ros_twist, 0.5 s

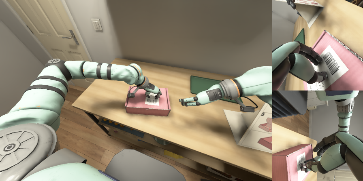R 403 -77 188, 31 49 -82, -68 71 16, 26, tips 13 20 105, 18 59 105, 3 59 105. L 450 68 91, 15 0 -99, -24 97 -4, 25, tips 11 -20 104, 18 -58 106, 4 -58 105. Base. Head 21 42. Camera 137 29 511, 60 26 -76, 35 -93 -5

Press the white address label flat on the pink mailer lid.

right_twist: {linear: {x: 0.001, y: 0.000, z: 0.000}, angular: {x: 0.00, y: 0.00, z: 0.00}}
right_gripper: {position: 0.026}
right_thumb: {thumb_x: 0.000, thumb_y: 0.000, thumb_z: 0.000}
right_index: {index_x: 0.000, index_y: 0.000, index_z: 0.000}
right_middle: {middle_x: 0.000, middle_y: 0.000, middle_z: 0.000}
left_twist: {linear: {x: -0.041, y: -0.009, z: 0.015}, angular: {x: 0.00, y: 0.00, z: 0.00}}
left_gripper: {position: 0.027}
left_thumb: {thumb_x: 0.003, thumb_y: 0.000, thumb_z: 0.000}
left_index: {index_x: 0.000, index_y: -0.002, index_z: -0.002}
left_middle: {middle_x: 0.000, middle_y: 0.000, middle_z: 0.000}
cmd_vel: {linear: {x: 0.000, y: 0.000}, angular: {z: 0.000}}
head: {pan: 0.00, tilt: 0.00}
